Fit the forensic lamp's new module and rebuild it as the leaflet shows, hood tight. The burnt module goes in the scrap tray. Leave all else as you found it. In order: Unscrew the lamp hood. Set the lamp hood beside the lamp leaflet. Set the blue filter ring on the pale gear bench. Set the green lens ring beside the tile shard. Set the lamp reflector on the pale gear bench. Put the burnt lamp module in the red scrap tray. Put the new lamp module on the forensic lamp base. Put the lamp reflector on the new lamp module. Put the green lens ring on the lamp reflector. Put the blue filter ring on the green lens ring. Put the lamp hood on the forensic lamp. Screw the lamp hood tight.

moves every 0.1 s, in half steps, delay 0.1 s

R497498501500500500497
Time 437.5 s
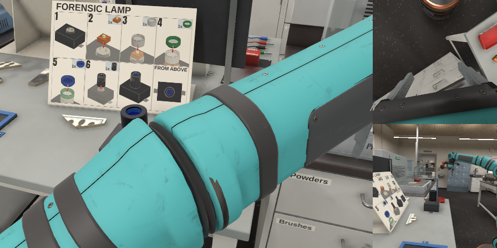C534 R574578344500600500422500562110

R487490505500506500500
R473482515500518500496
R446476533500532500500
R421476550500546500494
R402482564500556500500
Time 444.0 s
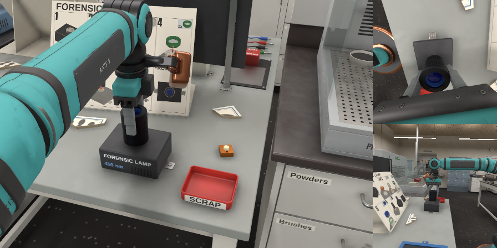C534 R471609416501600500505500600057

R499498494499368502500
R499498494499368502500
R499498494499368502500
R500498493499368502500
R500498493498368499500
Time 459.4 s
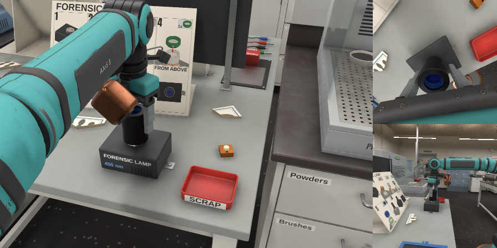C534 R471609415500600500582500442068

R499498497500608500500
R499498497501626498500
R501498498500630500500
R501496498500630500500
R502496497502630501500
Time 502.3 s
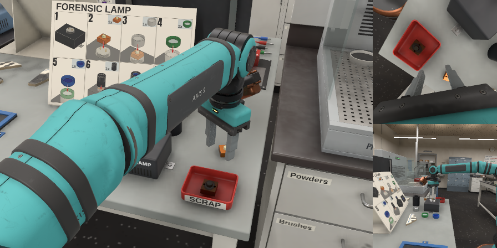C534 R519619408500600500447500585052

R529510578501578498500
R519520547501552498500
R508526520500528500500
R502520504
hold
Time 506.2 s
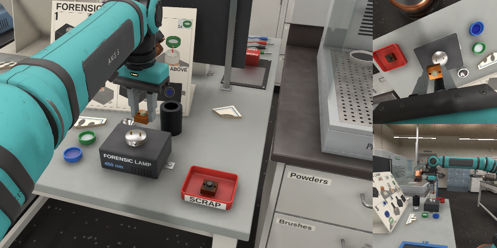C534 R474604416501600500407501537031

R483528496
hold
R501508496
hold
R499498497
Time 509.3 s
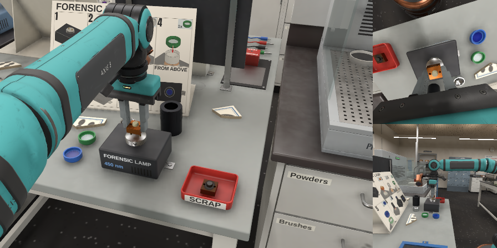C534 R471611416500600500405500530031

R499506494
R499508494
R501508496
hold
hold
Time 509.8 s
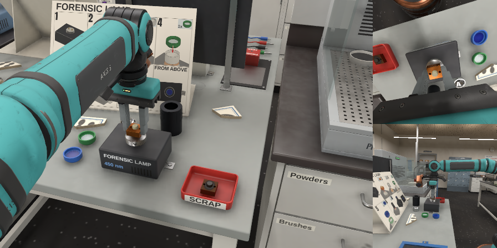C534 R471613416500600500405500530031

hold
R499500497
R501504498
R501508498
R501508498
hold
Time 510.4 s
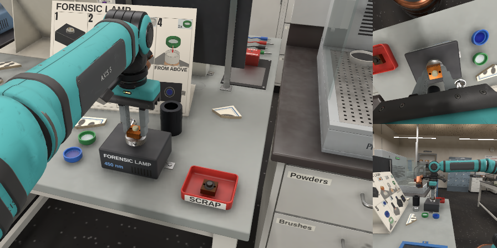C534 R471614416500600500405500530031

hold
R501504498
R501506498
hold
hold
R501506498500500500517
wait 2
R499496494
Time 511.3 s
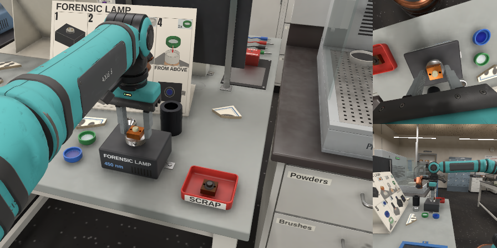C534 R471616416500600499405500530048

hold
hold
hold
R501476498
R499458502502498501504
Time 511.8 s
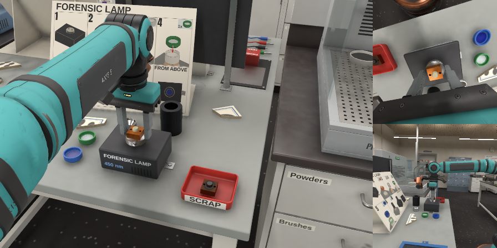C534 R471615416500600500405500530048

R494450520502482501500
R485464546500462500511
R477490579500438500500
R469512600500424500500
R465532610500416500500
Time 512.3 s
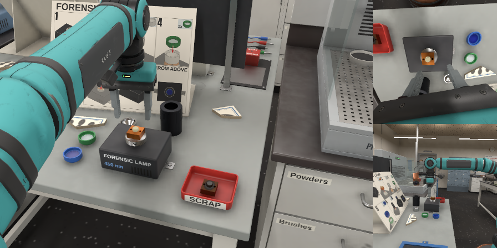C534 R468609425500600500400500504060

R466544605500416500500
R474554584500424500500
R482556558502436501500
R491550530502458501500
R495540511502478501500
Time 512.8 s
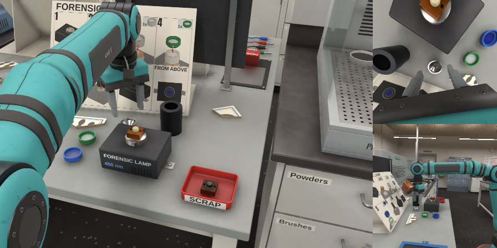C534 R462620446500600500415500447060

R499522502
R499508497
hold
hold
hold
R499510497
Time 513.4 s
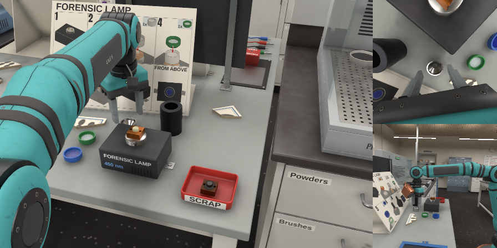C534 R461624447500600500418500442060

R501524496
R501532496
R501530496
R499524497
R501518498
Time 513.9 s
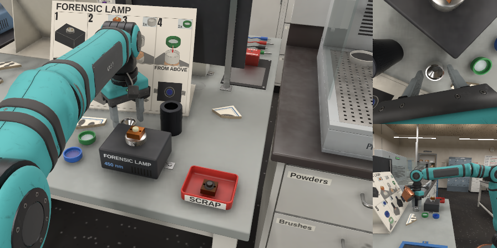C534 R461630446500600500418500442060

R501510498
hold
hold
R499496497500500500460
R499496497500500500460
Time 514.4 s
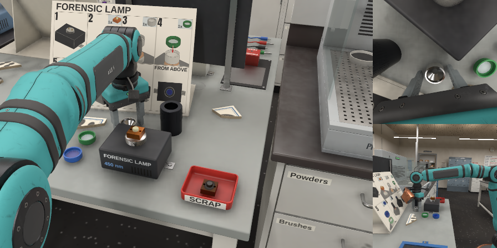C534 R461633447500600500418500442060

R499496497500500500460
R499498497500500500490
R499496497500500500490
R499496497500500500490
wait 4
R502478497500506500500
R502454494500514500500
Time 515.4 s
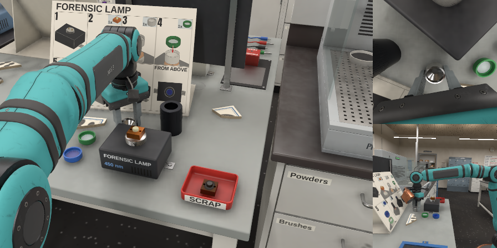C534 R461632447500600500418500443043

R505426486500530500500
R505408475502544501500
R512402455500554500500
R517406436500560500500
R522418418500562500500
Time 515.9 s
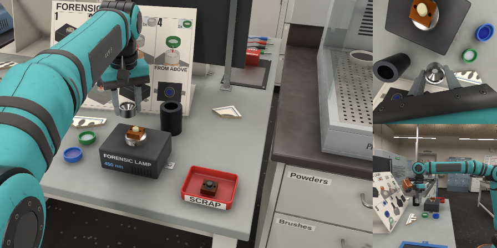C534 R463615441500600500405500469043

R528430407501562498500
R529446401501560498500
R527462402498556499500
R522484418498546499500
R518502439498536499500
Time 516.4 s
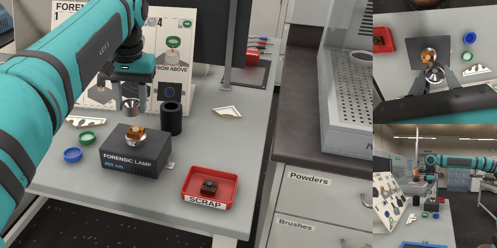C534 R469603421500600500401500516043

R509518465500520500500
R504522483
R502516494
hold
hold
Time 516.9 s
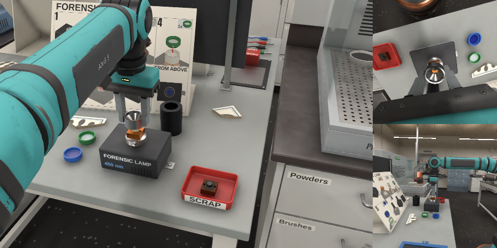C534 R470606415500600500404500528043

hold
R499504497
R499510497
R499514497
R499512497
R499512497
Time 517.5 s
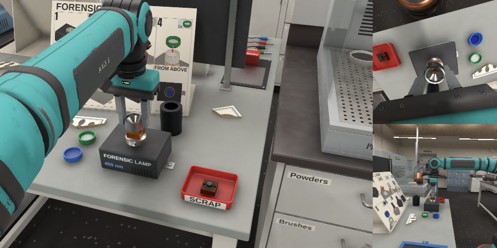C534 R470608415500600500404500528043

R499510497
hold
R501502498
hold
hold
R499498497500500500516
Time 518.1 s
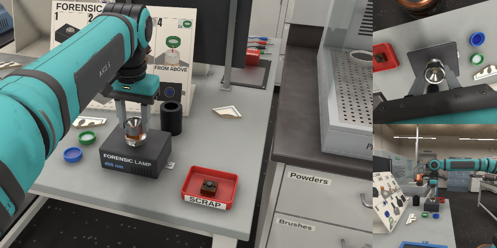C534 R470611415500600500404500528043

hold
hold
hold
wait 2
R502478497
R498460499
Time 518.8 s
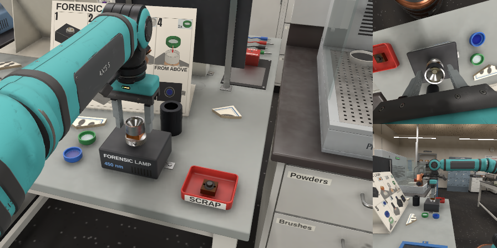C534 R470611415500600500404500528059

R479450510
R452460523
R425482538
R407502547
R397522550
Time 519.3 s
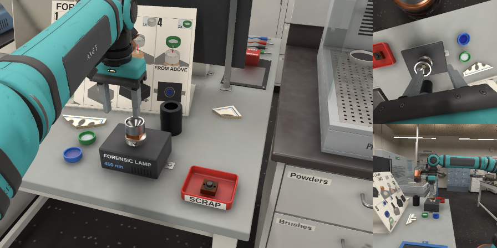C534 R459604421500600500404500528059

R400536550
R408554546
R418566541
R439574528
R461572517
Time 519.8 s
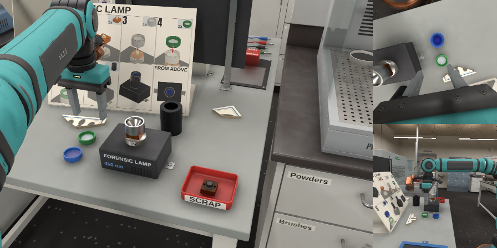C534 R440615432500600499404501528059

R482558505
R494544501
R499522497
hold
hold
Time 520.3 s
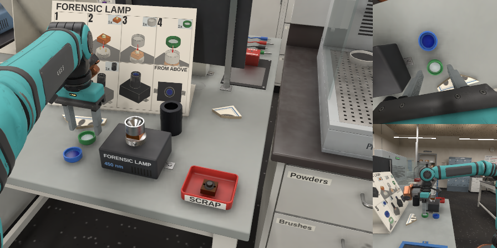C534 R436626433500600500404500528059

hold
R501512498
R501528498
R501534498
R499526497
R499512497
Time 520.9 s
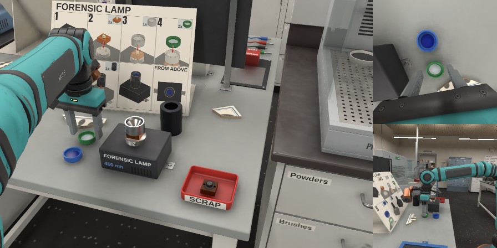C534 R436631433500600500404500528059

hold
hold
R501498496500500500460
R501498496500500500460
R501496496500500500460
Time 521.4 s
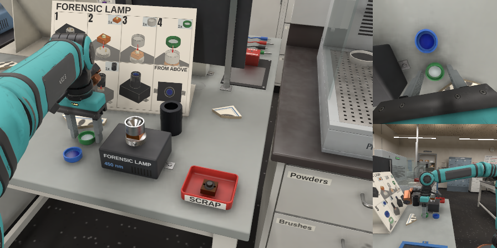C534 R436632433500600500404500528048

R501496498500500500490
R501496498500500500490
R501498498500500500490
hold
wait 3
R501474496
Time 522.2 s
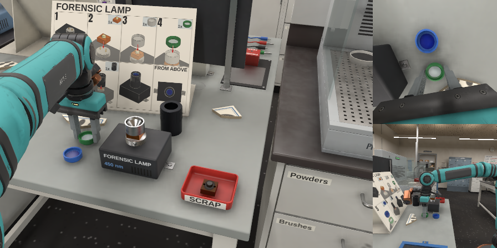C534 R437632433500600500404500528043

R505450493
R518420488
R536406479
R558402469
R571406461
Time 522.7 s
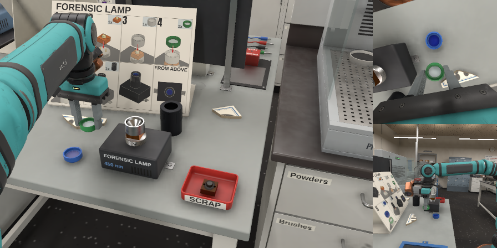C534 R441618431500600500404500528043

R582414455
R587424451
R593436450
R593448450
R582466455
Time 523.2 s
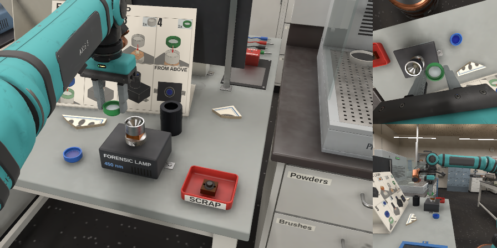C534 R460601421499600500404499528043

R565488462
R538508477
R515520489
R502516497
R499508497
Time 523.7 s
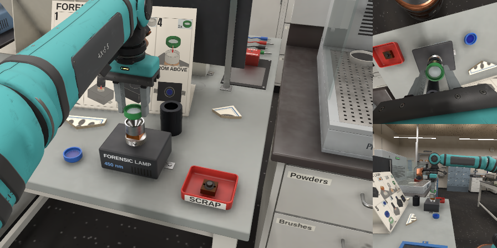C534 R470601415500600500404500528043

hold
hold
hold
R499504497
R499510497
R499512497
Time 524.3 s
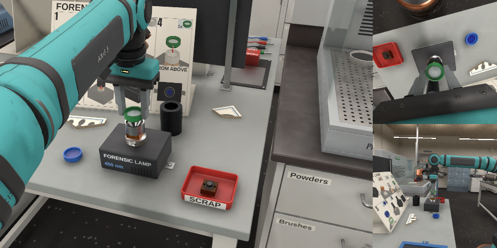C534 R470602415500600500404500528043

R501512498
R502512497
R501512496
hold
R499500497
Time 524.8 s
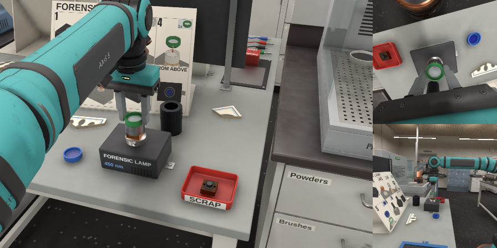C534 R470606415500600500404500528043

hold
hold
hold
R499498497501500498517
hold
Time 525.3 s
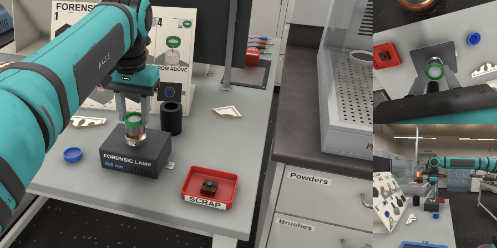C534 R470606415500600500404500528044

hold
hold
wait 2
R499478497
R492462497
R462460498
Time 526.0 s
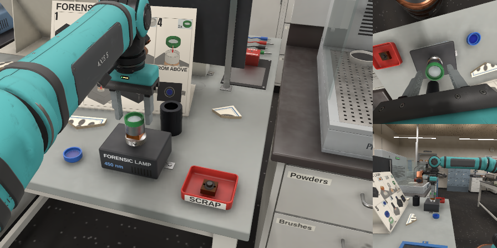C534 R470604416501600500404501528060

R428478499
R400500501
R388516500
R388532500
R393546499
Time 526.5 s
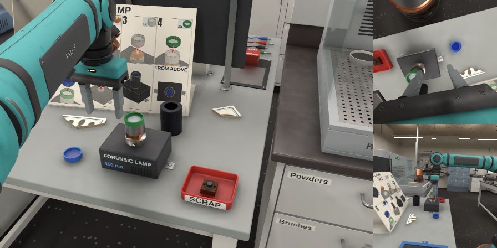C534 R452602416501600500404501528060

R405562500
R418576499
R442580499
R465576498
R485560497
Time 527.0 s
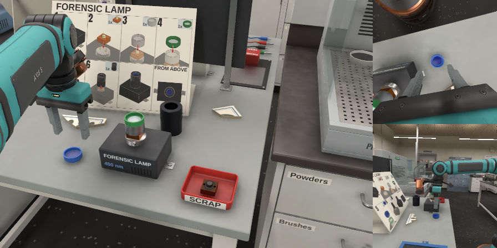C534 R433618417501600500404501528060

R495542497
R498522496
hold
hold
hold
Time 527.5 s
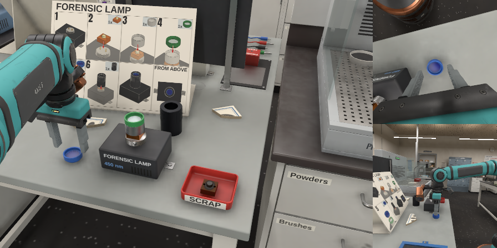C534 R432626417501600500404501528060

R501512498
R501526498
R501532498
R502526497
hold
R501504496
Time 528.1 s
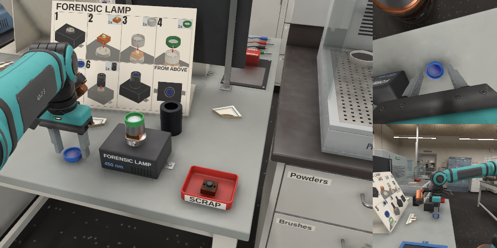C534 R432631417500600500404501528060

hold
R499498497500500500460
R501498498500500500460
R501498498502500501460
R501498498502500501460
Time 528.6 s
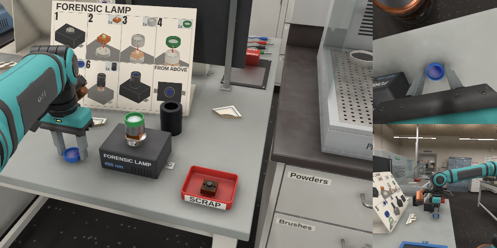C534 R432632417500600500404501528043

R499498497500500500490
R499498497500500500490
R499498497500500500490
hold
hold
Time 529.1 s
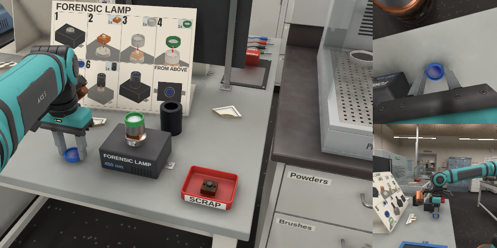C534 R432632417500600500404500528043

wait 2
R501474498
R507448497
R521416498
R539400496
R561396496
R577400495
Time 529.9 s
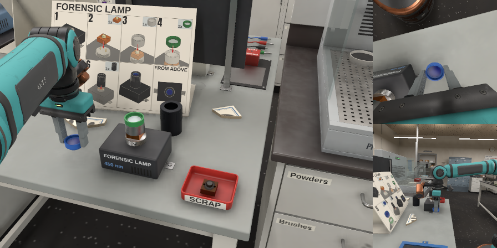C534 R436618417500600500404500528043

R591410495
R599418493
R605428495
R608440495
R595460496
